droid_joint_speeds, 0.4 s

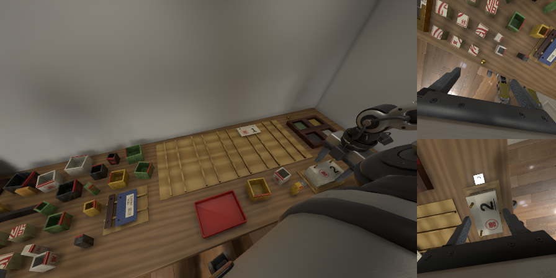R joints 46 124 -91 117 -84 46 -87, 144 -538 61, 0 0 -100, -98 22 0, 71. L joints 89 85 -89 134 90 -90 49, 300 312 154, 0 0 -100, 0 -100 0, 110. Torso joints 411. Base. Head -31 45. Camera 110 -42 487, 60 -36 -71, -52 -86 0

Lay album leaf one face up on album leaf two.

[-0.03, -0.02, 0.36, 0.03, 0.10, 0.29, 0.11, 0.35, 0.00, -0.01, 0.00, -0.01, 0.00, 0.00, 0.00, 0.00, 0.000, 0.000, 0.000, 0.000, 0.00, 0.00]
